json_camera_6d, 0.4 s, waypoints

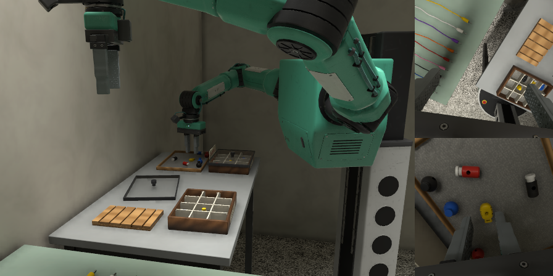R -63 50 1423, 1 97 23, -87 -10 49, 29. L -181 -99 638, 1 97 22, -10 -22 97, 110. Camera 419, -1 -97 -22
{"right": {"position": [-0.063, 0.050, 1.423], "rotation": [-0.500, 0.204, -0.842, -0.866, -0.103, 0.490], "gripper": 0.029}, "left": {"position": [-0.181, -0.099, 0.638], "rotation": [-0.995, 0.034, -0.096, -0.101, -0.221, 0.970], "gripper": 0.110}}

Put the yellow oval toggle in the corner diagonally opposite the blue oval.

{"right": {"position": [-0.065, 0.083, 1.434], "rotation": [-0.493, 0.200, -0.847, -0.870, -0.107, 0.481], "gripper": 0.029}, "left": {"position": [-0.181, -0.099, 0.637], "rotation": [-0.995, 0.034, -0.097, -0.102, -0.221, 0.970], "gripper": 0.110}}
